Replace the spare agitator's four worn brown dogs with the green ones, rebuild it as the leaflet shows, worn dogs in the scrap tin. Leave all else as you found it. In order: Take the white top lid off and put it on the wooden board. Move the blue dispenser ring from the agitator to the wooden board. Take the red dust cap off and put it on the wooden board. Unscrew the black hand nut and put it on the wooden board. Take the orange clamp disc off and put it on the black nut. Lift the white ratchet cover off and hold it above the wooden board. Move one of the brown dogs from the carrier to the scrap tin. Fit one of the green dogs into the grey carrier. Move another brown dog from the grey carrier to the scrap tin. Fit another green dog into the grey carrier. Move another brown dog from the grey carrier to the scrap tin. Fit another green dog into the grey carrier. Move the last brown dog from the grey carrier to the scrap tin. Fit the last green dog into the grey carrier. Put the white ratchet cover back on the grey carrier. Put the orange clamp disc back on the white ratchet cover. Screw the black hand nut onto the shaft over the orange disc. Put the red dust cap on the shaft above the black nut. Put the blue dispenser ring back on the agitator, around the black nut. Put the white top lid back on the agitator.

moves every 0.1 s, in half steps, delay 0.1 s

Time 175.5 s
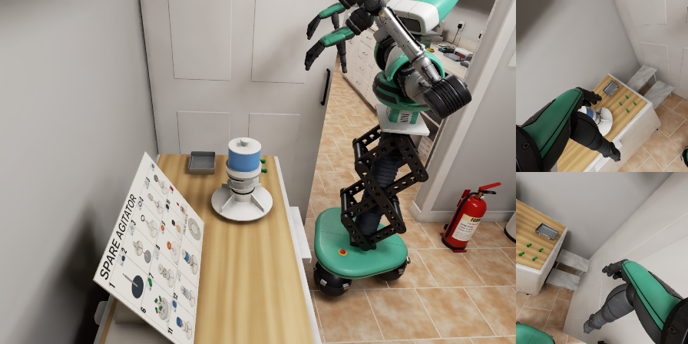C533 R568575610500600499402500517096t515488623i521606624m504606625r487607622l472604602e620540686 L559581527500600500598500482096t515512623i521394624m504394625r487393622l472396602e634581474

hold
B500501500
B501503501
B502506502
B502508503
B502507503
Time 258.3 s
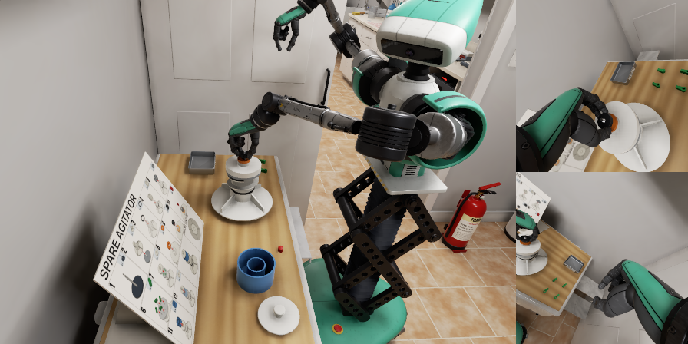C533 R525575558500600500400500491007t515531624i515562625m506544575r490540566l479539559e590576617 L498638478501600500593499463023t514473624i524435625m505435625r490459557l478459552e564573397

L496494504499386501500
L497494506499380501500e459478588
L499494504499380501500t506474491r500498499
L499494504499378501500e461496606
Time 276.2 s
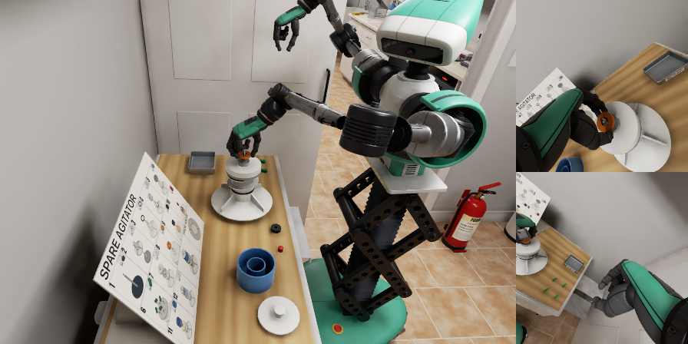C533 R525575558500600500400500491007t515531624i515562625m506544575r490540566l479539559e590575617 L497636477500600500600500509033t515481624i523432625m506433625r490460562l479461556e560575403

L500454500r500500497l501499498
L500470500i500504500l501499498
Lr500499497l500499498
Ll500500498
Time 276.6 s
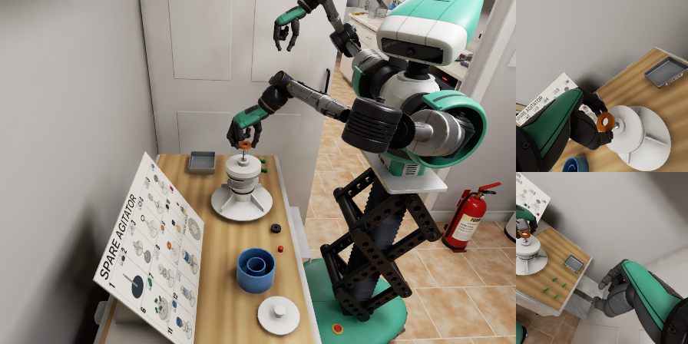C533 R525575558500600500400500491007t515531624i515562625m506544575r490540566l479539559e590575617 L497629477500600500600500509033t515481624i524432626m506433625r490460559l479460553e561573403

Lt500491499i499505499l500499498
Lr500499499
L511500488t501489498i499507498m500506498l500499499
L530500468r499499499
L553500443t501488498r499499499e545496438
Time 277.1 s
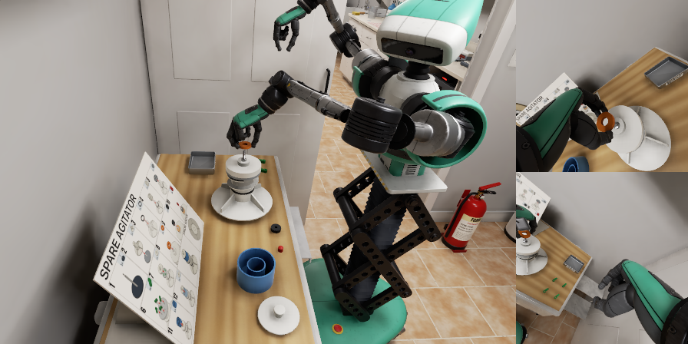C533 R525575559500600500400500491007t515531624i515562625m506544575r490540566l479539559e590575617 L498629476500600500600500509032t514480625i524433626m506433625r490459557l478459551e562573400

L571500424e562498421
L581510414t501486497m500506498r500498499e576508413
L581524414e581520417
L572552425
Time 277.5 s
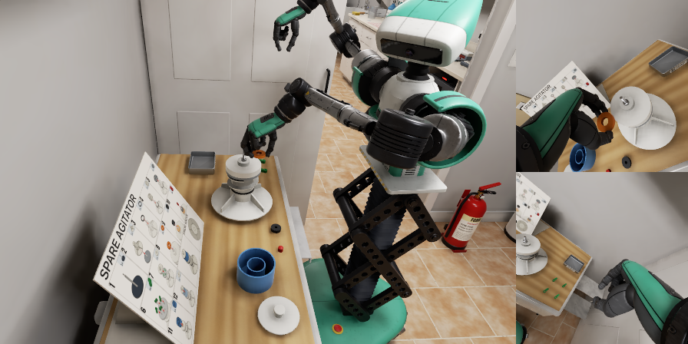C533 R525575558500600500400500491007t515531624i515562625m506544575r490540566l479539559e590576617 L512631461499600500600501509032t515480624i524433625m506434625r490457556l478458551e576574384

L559578440t501487498
L541602456499500499500
L524614471e515544481
L516620480
